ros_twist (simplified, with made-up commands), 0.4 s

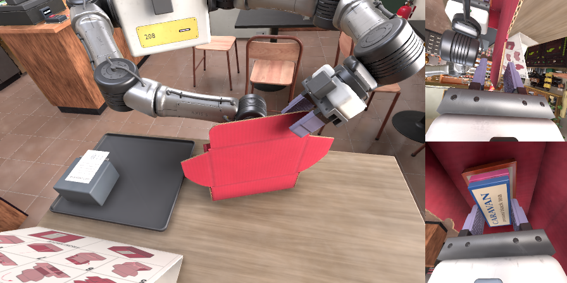R 538 120 925, -1 -11 -99, 100 -10 0, 52. L 633 195 1136, -11 -70 -71, 99 -10 -6, 35. Camera 917 -16 1434, -68 10 -72, 23 97 -8

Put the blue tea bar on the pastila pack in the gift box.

right_twist: {linear: {x: 0.000, y: 0.000, z: 0.000}, angular: {x: 0.00, y: 0.00, z: 0.00}}
right_gripper: {position: 0.062}
left_twist: {linear: {x: 0.000, y: 0.000, z: 0.000}, angular: {x: 0.00, y: 0.00, z: 0.00}}
left_gripper: {position: 0.000}
